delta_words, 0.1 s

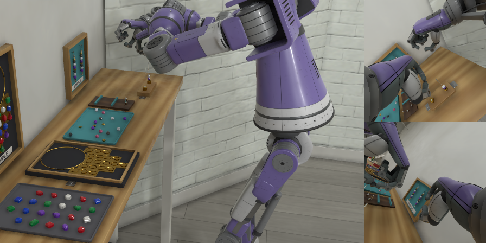R -211 574 1840, -47 74 -47, -53 -67 -52, 8, tips 17 31 106, 18 64 108, 6 43 74, -10 40 66. L -106 595 1763, 0 100 0, 94 0 -34, 1, tips 18 -34 106, 19 -56 108, 7 -44 68, -10 -41 61. Base. Camera 729, 2 44 90, 100 -4 0

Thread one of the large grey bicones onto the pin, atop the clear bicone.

R near 1 open 1t500499500i500500500m500500500r500500501 L right 5 down 9 away 23 tipaway 0 close 1t500499499i500502499r500500500 B500500500
